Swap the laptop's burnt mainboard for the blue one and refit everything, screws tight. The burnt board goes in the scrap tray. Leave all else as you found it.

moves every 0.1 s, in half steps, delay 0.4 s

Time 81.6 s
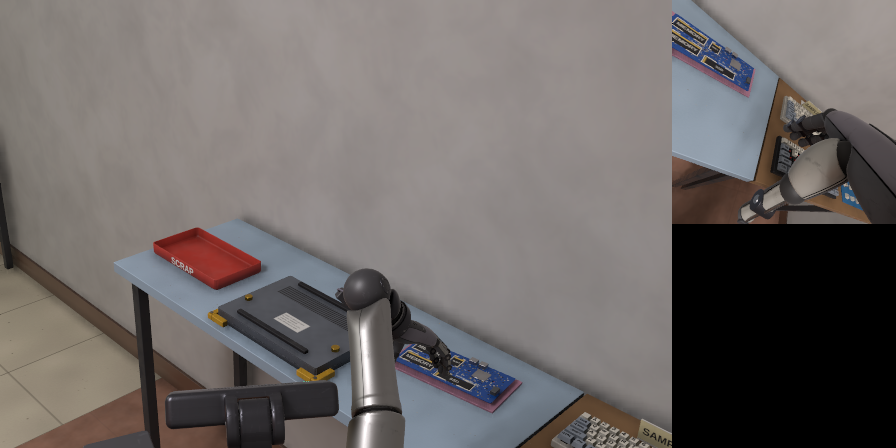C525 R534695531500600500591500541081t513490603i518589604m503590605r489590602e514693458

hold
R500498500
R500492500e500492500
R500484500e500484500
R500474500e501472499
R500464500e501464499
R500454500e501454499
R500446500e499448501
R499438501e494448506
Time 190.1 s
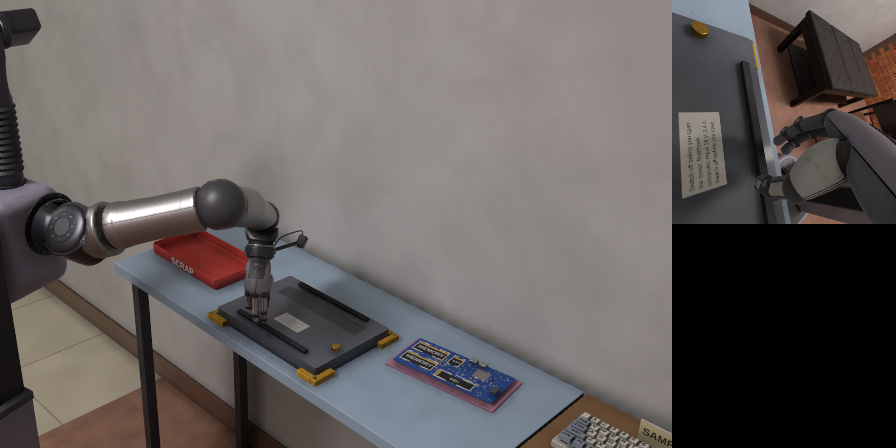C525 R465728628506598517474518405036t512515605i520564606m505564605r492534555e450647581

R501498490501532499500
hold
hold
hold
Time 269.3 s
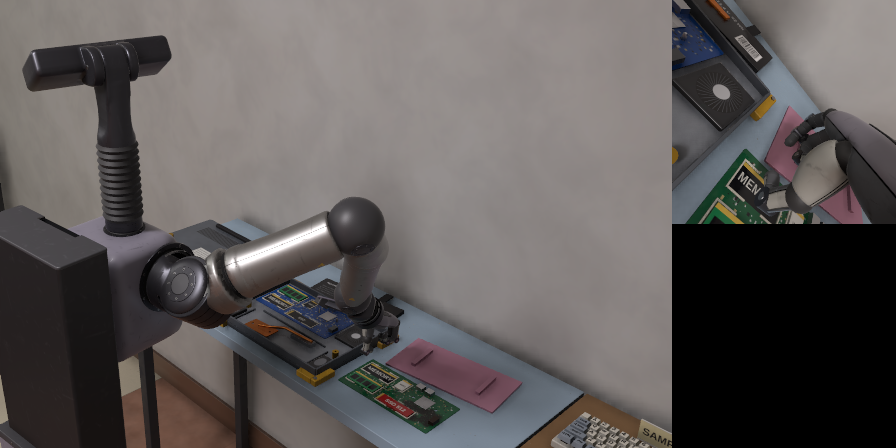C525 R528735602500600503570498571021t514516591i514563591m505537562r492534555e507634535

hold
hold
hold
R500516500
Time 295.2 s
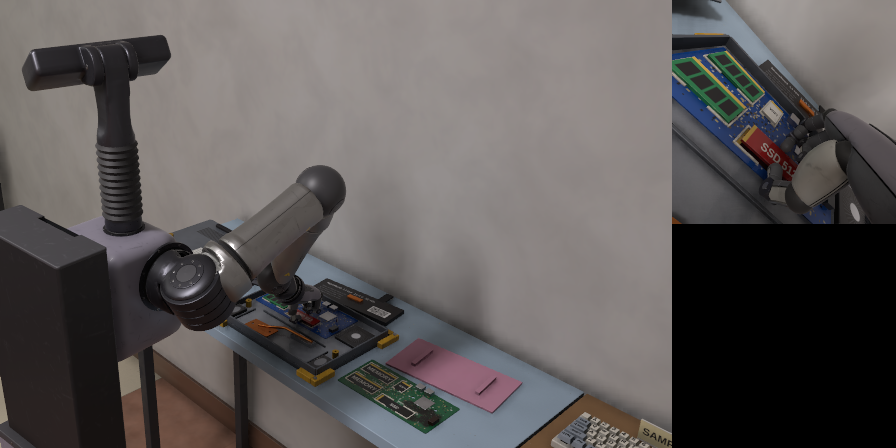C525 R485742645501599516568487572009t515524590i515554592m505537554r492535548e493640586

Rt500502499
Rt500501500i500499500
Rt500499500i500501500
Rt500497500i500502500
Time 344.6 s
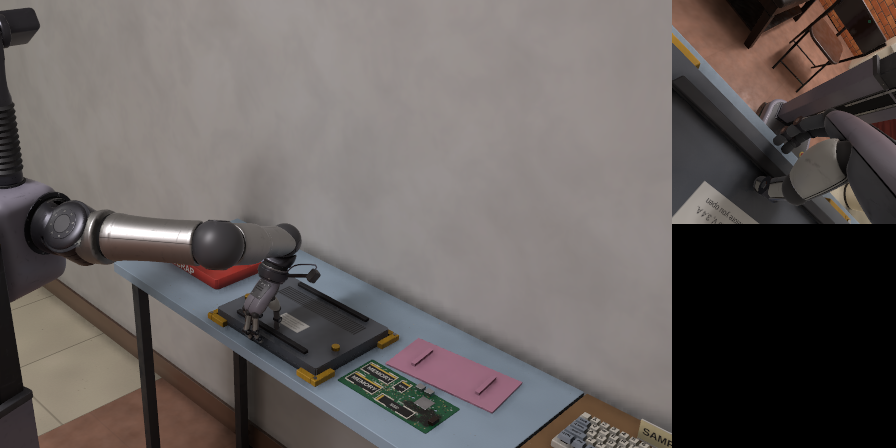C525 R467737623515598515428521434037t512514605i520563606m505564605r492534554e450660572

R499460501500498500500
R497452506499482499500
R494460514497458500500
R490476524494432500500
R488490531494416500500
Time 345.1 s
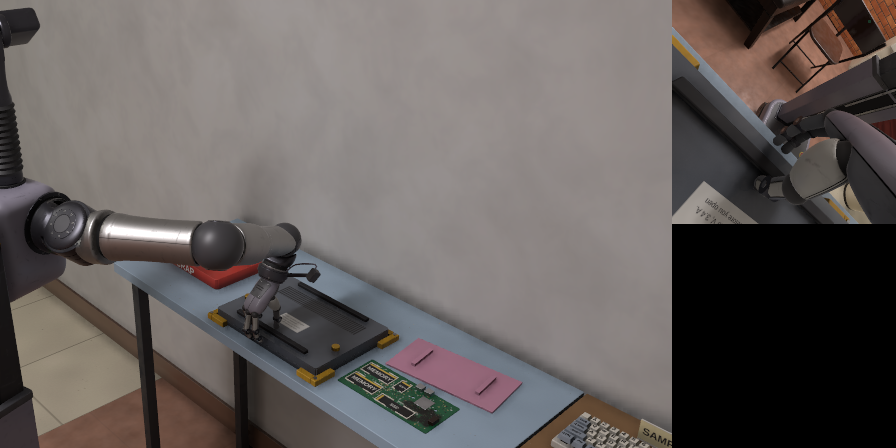C525 R467735623515598515428521434037t512515605i520563606m505564605r492534555e449660571

R487496535493406501500
R487498535494402503500
R487498535493400501500
R487500538493400501500
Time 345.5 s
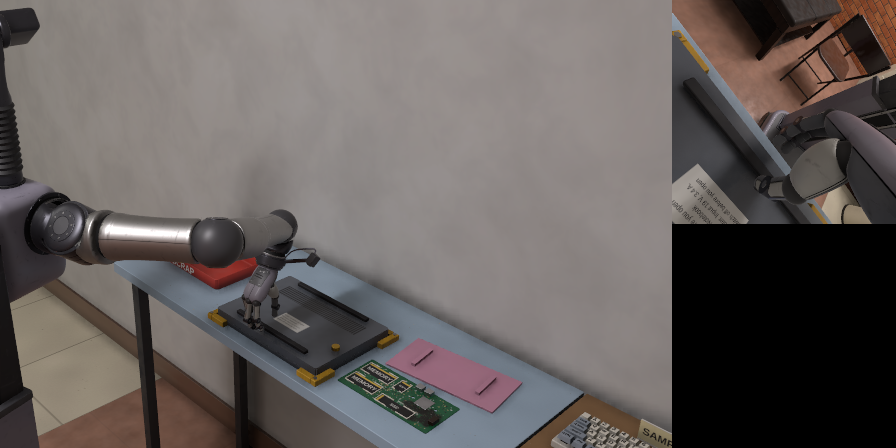C525 R466729625512598517447520418037t512515605i520563606m505564605r492534555e450656575

R487500538494400500500
R487498538494400500500
R486498537494400497500
R486498537496400496500
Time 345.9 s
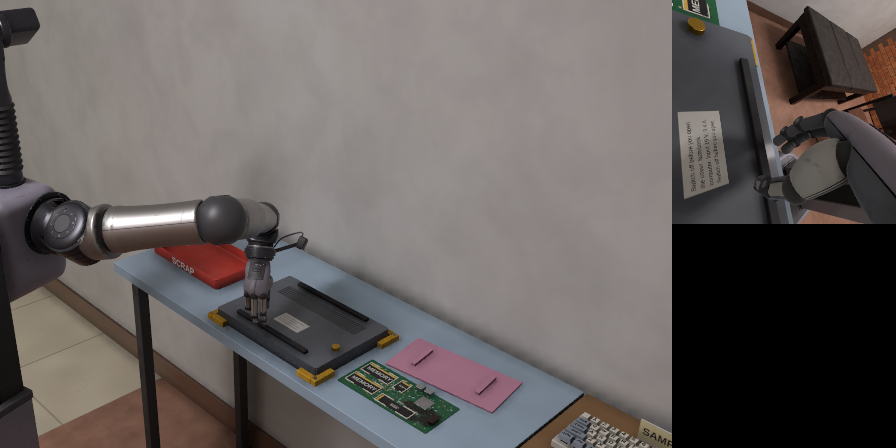C525 R464729631501599516499517401037t512515605i520563606m505564605r492534555e450650583

R484498538497400494500
R484498538497400494500e499500490
R484498538497400494500e499500484
R484500535496400493500e499504479
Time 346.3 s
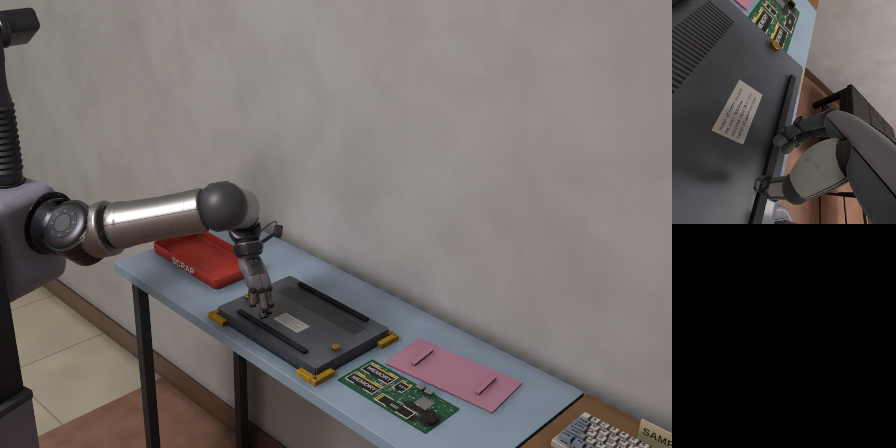C525 R461729637494599511554513417037t512515605i520563606m505564605r492534555e450647586

R484498535497400494500
R484498535499400493500
R483498537500400494500
R483500537501400493500
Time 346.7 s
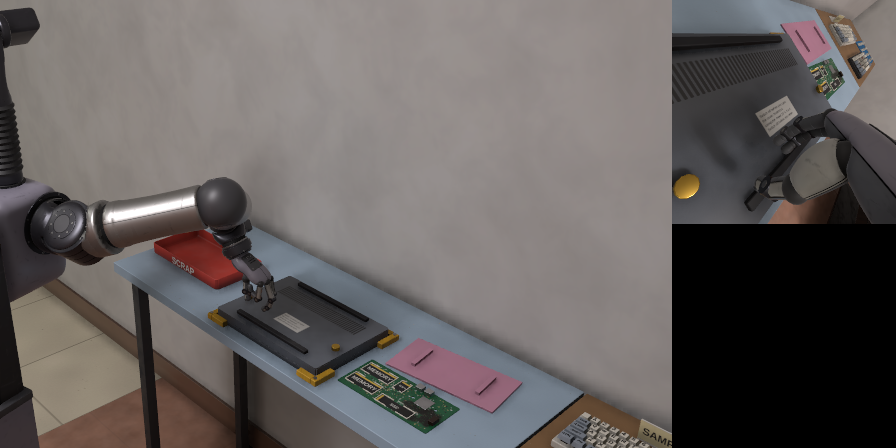C525 R459729643492600505591509459037t512515605i520563606m505564605r492534555e450647585

R483500537503400494500e495526446
R484500535503400494500e493528448
R484498535503404494500
R487498532503410494500
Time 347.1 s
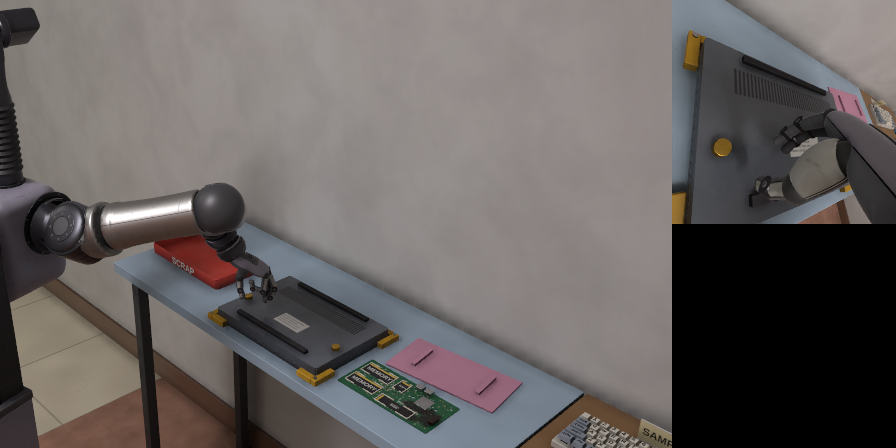C525 R457729649494600500599506516037t512515605i520563606m505564605r492534555e449648579

R487498530503422494500
R490498524504438496500
R494498517503456497500
hold
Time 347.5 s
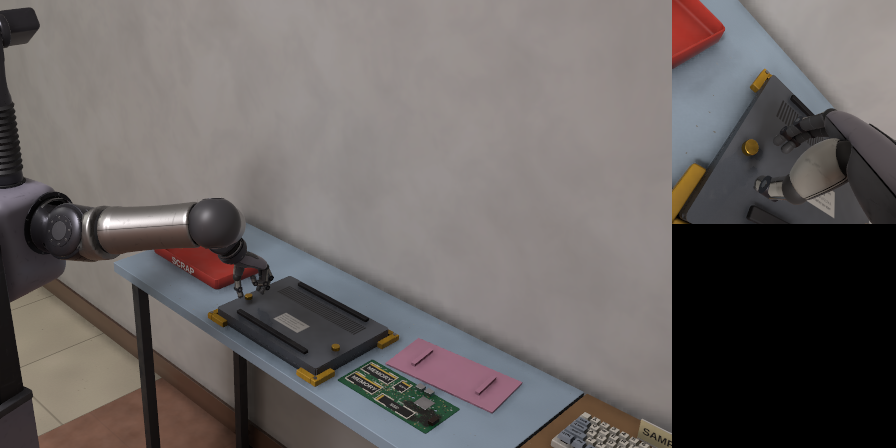C525 R455729654498600499575503566037t512515605i520563606m505564605r492534555e448651572

hold
hold
hold
hold
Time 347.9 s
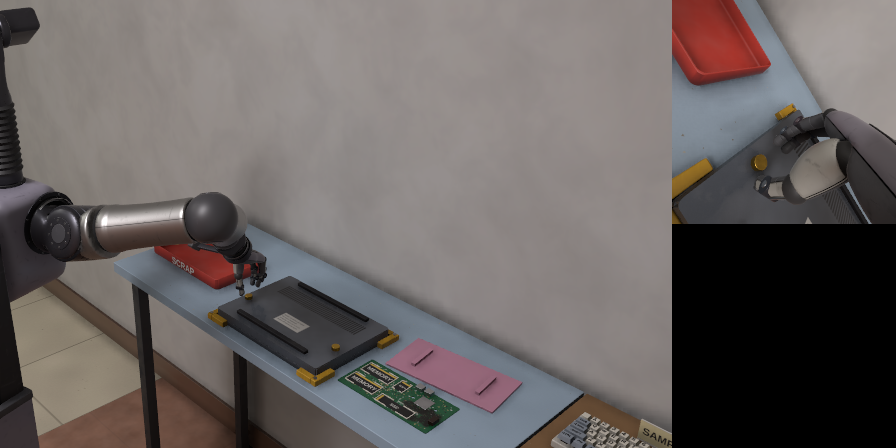C525 R453729658500600500548500588037t512515605i520563606m505564605r492534555e447647573

hold
R497500500
hold
R497502500e501510493
R497500500
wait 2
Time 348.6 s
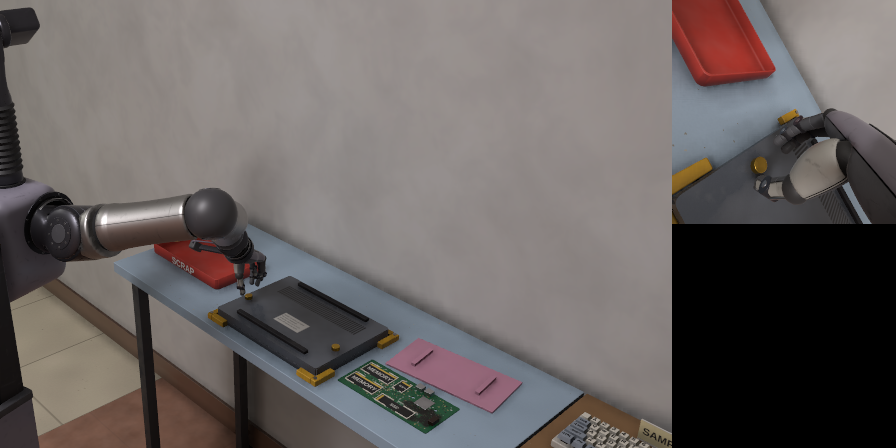C525 R453730658500600500546500589037t512515605i520563606m505564605r492534555e447646573

hold
R497510500500498500500t500502500i500498500m500499500
R497522500t500506499i500496499m500497499r500500499
R497530500t500504500i500496500m500496500r500500501
R499528501t500503500i500497500m500498500r499500500
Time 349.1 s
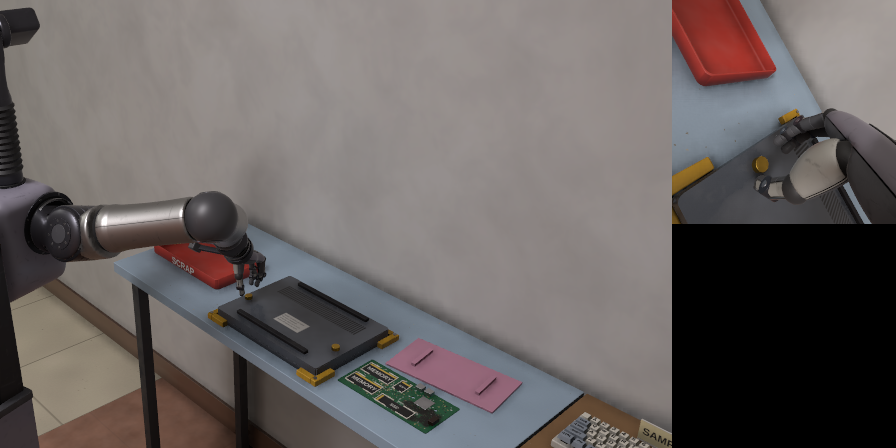C525 R453730658500600500546500589037t512515605i520563606m505564605r492534555e447648573

R499520501t501507499i500495499m500496499r500500499
Rt500501500i500499500m500499500r500500499
Ri500501500m500499500r500500501
Rr500500501
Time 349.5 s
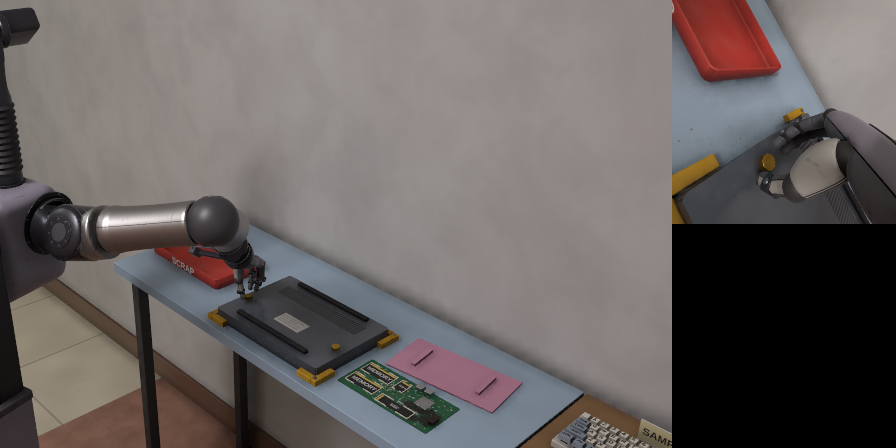C525 R453734658500600500545500589029t513519604i520559606m505561605r492534556e448651573

hold
Rt500499500
Rt500505500i500495500m500496500
R499498501499504499500
R499498501499506499500i500495500m500496500
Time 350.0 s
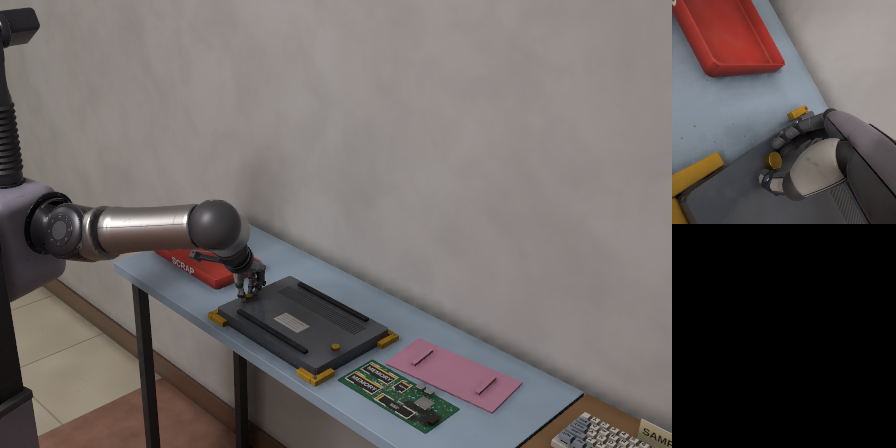C525 R453735658500600500545500589027t513520604i520559605m505560605r492534555e449652573

R497500500499508499500t500504500i500495500m500495500
R497500500500508500500t500504500i500495500
R497500500500508500500t500504500i500495500m500495500
R497500503500534500500t500502500i500499500m500495500
R497500500500578500500t500505498i499496499m500498499
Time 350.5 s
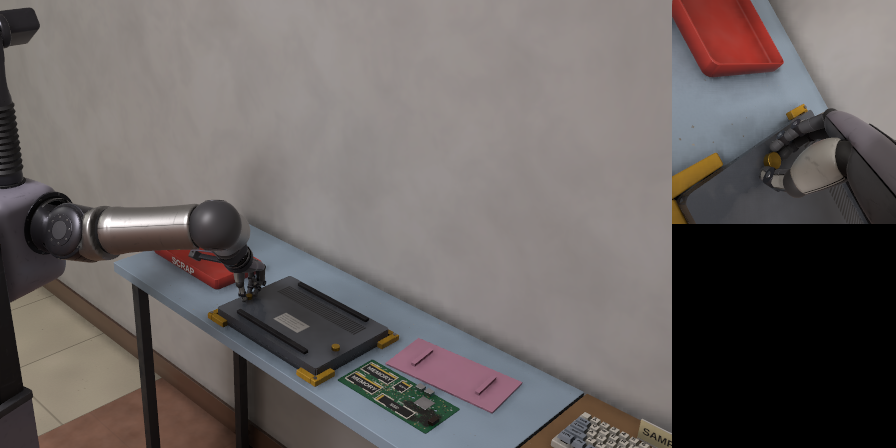C525 R453735658500600500548500588016t513525604i520553605m505555605r492534555e449652574

R497500500500620500500t501512496i499494498m500496498r500500498
R499500501501644499500t502516494i498491497m500493496
R497498503501652499500i498490496r500500497
R499498504501654499500t502516494i498490496m499492496
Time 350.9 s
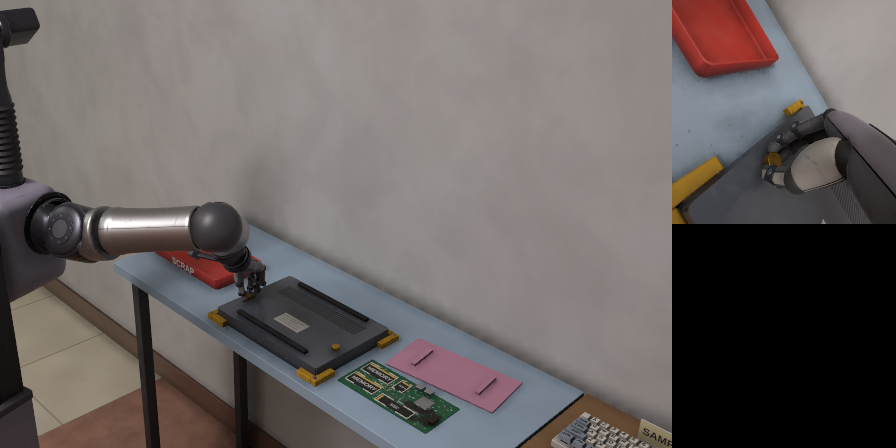C525 R453735658500600499562501578012t512527605i520551606m505552606r492534555e450653576

R497498503500656497500m499493497r500500498
R497498503500656497500r500500498
R499498501500654497500t503517494r500500498e487528586
R497498500501654499500
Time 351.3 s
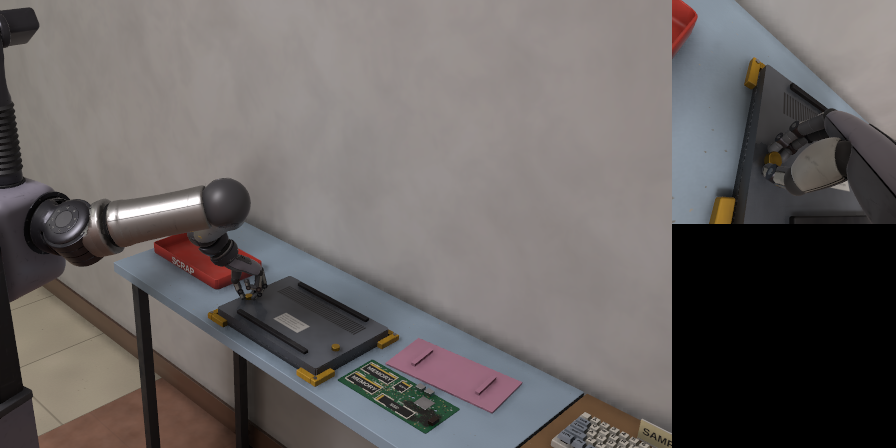C525 R453735658499600500600501506010t512528604i520550605m505551605r492534553e451649598

R497498500500654500500r500500498
R497498500500654500500
R497498500500654500500
R497498500500654500500r500501498
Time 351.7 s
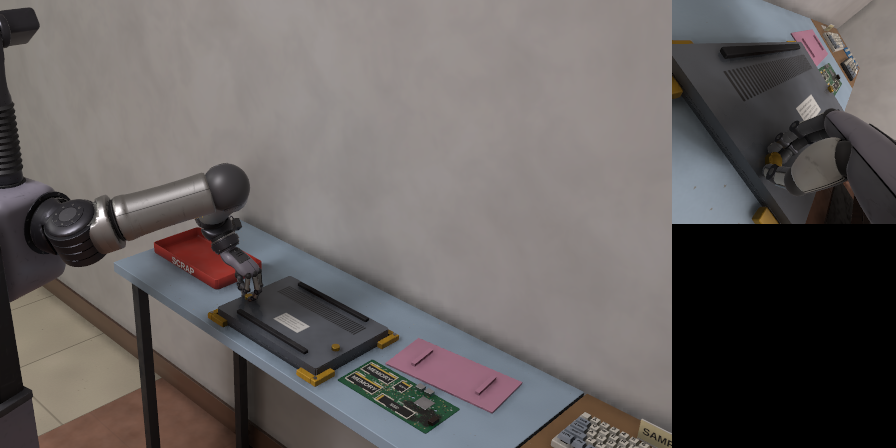C525 R453735659500600500568500426010t512528604i520550605m505551605r492534550e448652614

R497498500500654500500
R497498500500654500500
R497498500500654500500
R497498500500654500500t503514496i498492498m500495498r500501499
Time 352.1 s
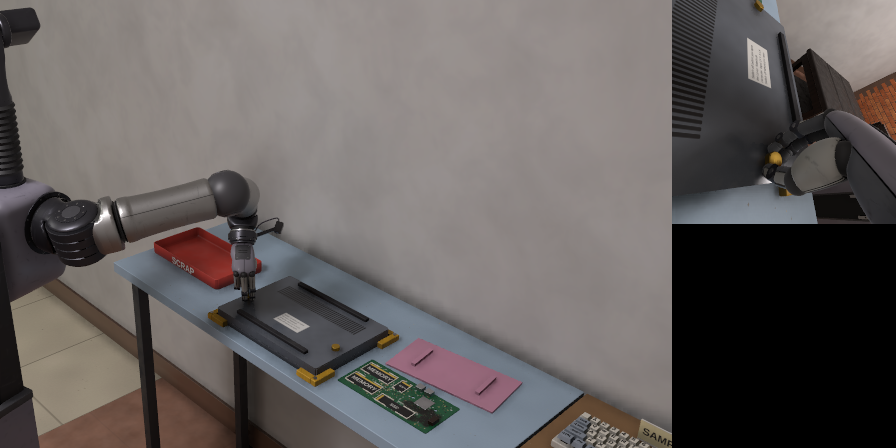C525 R453735659500600500486500401010t512528604i520550605m505551605r492534549e448657618

R497498500500654500500t503512496
R497498500500654500500t502511497i499493498m500496499
R499498499500654500500t502512496i499492497r500501500
R499498499500654500500t502513496m500495498
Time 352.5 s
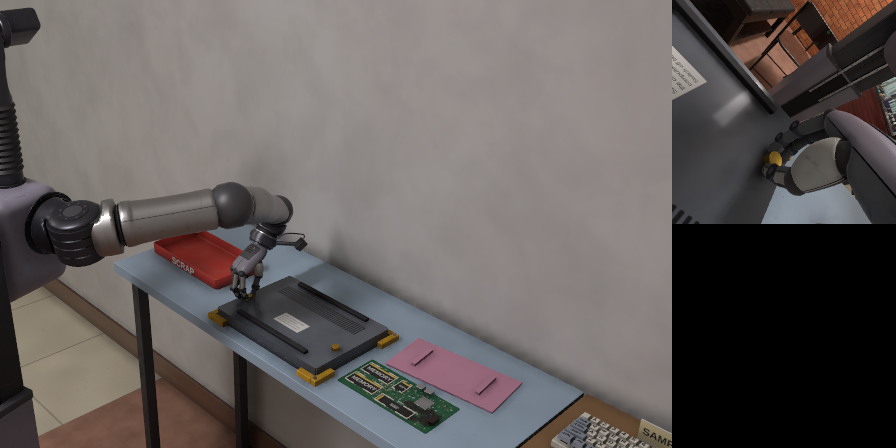C525 R453735659501600500414500449010t513528604i520551605m505551605r492535547e451661610

R497498500501628501500
R496498501501582501500t502514495i498492497
Rt502516494i498491497m500494497
Rt502512496i498493498m500496498
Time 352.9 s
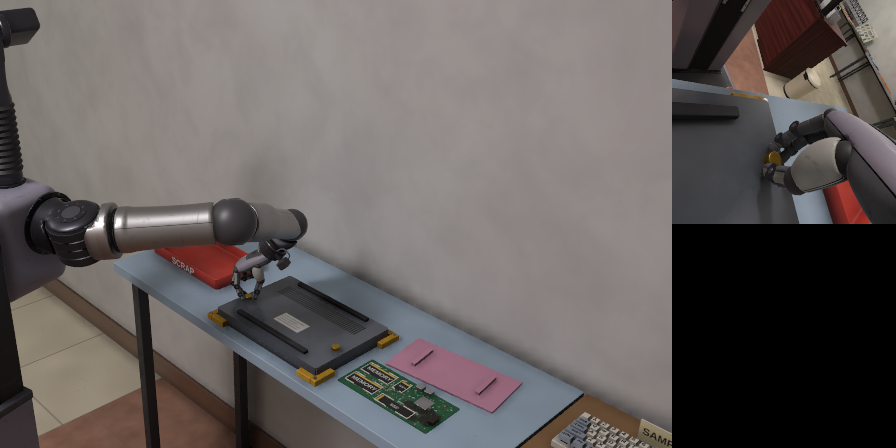C525 R454735658501600499406501534010t513528604i521550605m505551605r492536547e453661591

Rt503513496
Rt503515495i498492497m500495498
Rt502512496i499494498m500496498
R497496500500496500500t500504499i500498499m500499499
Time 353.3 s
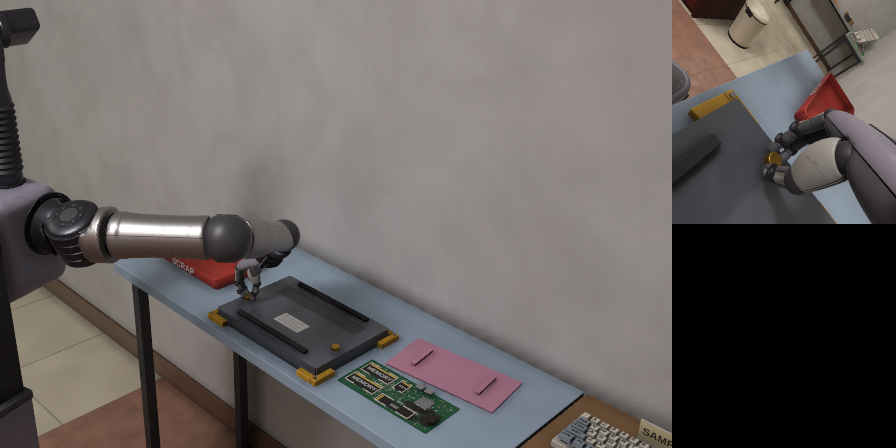C525 R453735658500600500424500565010t512528604i520550605m505550605r492536547e452662582

R497496500500486500500t500499500i500501500m500501500
R499494501500448500500t500498500i500502500m500502500
R499494501499406499500t500497500i500503500m500503500
R497494503500374500500t500496500i500504500m500504500
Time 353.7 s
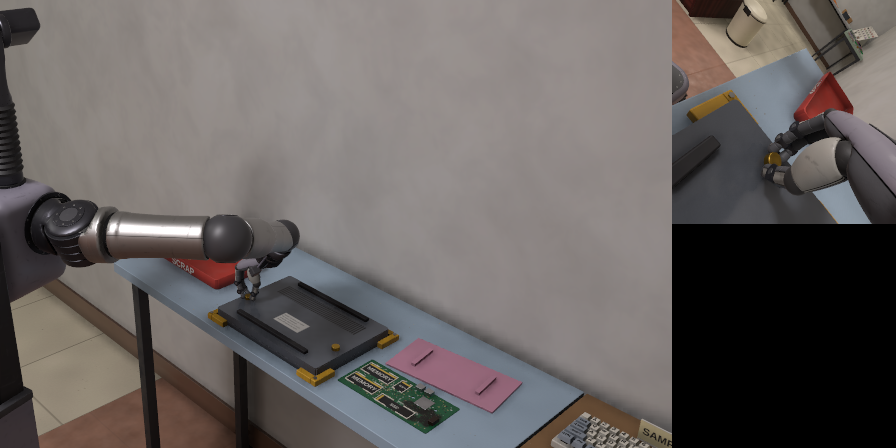C525 R453735658500600500424500565011t513527604i520550605m505551605r492536547e452662582

R497496503500360500500t500495500i500506500m500506500r500499504
R497498503499356501500m500504500r500497505
R497498503499356501500t500498500r500498505
R496498501499356501500r500499504
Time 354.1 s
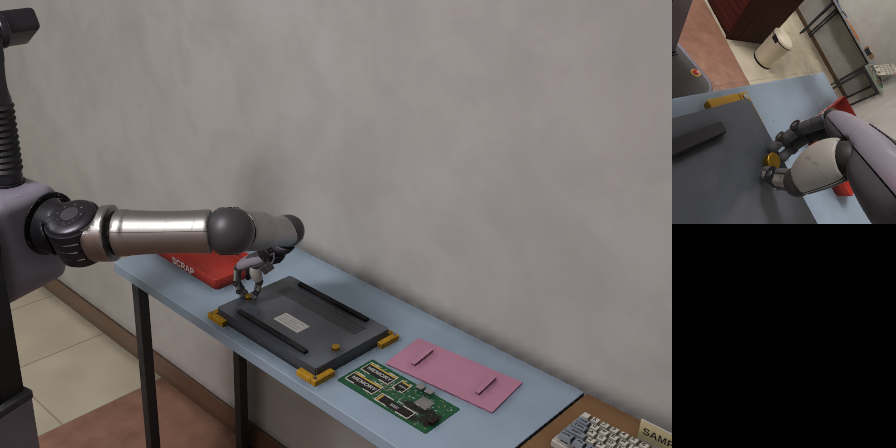C525 R453735658501600499404501528017t512524605i520553605m505554605r492536547e453660592

R497498500499356501500r500500504
R497498500500356500500
R497498500500356500500e487486532
R497498500500356500500
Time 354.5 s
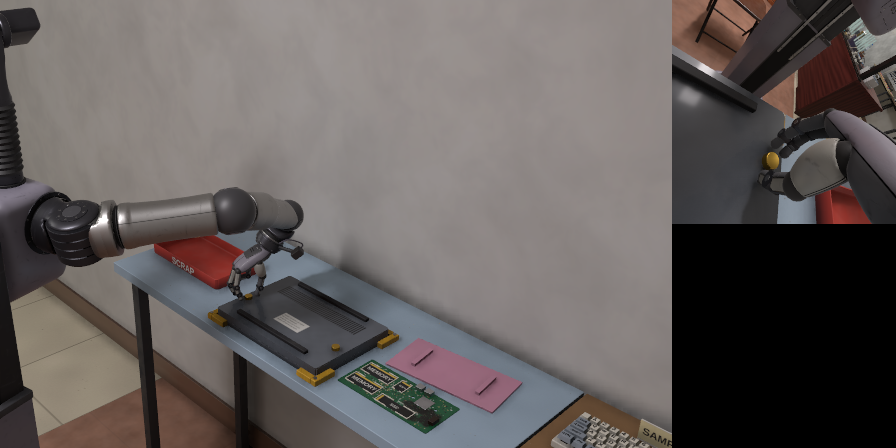C525 R453735659500600500414500448025t512520605i520558606m505558605r492534552e451660611

R497498500500356500500
R497496500500356500500
R497496500499356499500
R497496500499356499500
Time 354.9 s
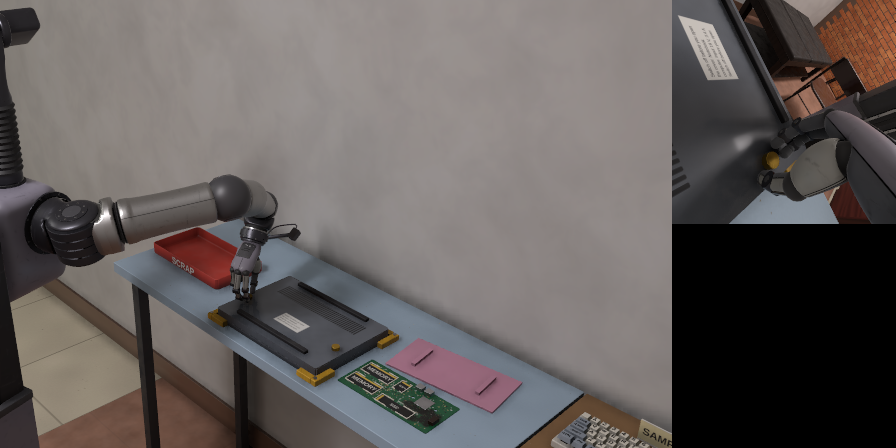C525 R453735659500600500480500402025t512520605i520558606m505558605r492534555e448657618

R497498500499356499500
R497498500499356501500
R496498499499356501500
R496498499500356500500
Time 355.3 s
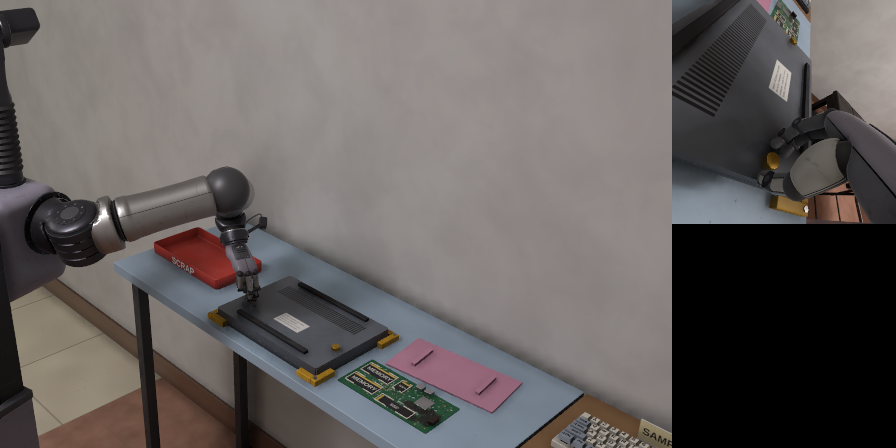C525 R453734659500600500559500419025t512520605i520558606m505558605r492534555e448652615

R496500499500356500500e512510373
R496500499500356500500
R497500500500356500500e497548349
R497502500500360500500
